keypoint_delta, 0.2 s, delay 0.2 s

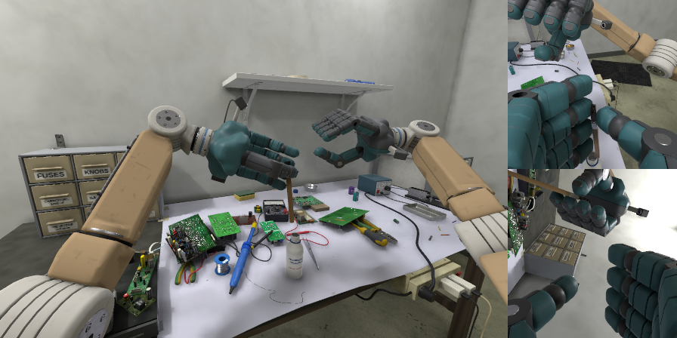R 196 56 573, -100 4 -4, -2 -96 -27, 34, tips 0 -32 180, 43 28 184, 14 28 184, -14 28 184, -43 28 184. L 71 111 471, 92 35 16, 17 0 -98, 2, tips 0 18 180, 43 -10 183, 14 -10 183, -14 -10 183, -43 -10 183. Head -22 13. Camera 406, 0 23 97, 100 0 0

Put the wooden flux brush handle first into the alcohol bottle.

R508498499500499502499507504t500500500i500500500m500500500r500500500l500500500 L523517507498504507500502498t500495498i500502499m500502499r500503499l500502499
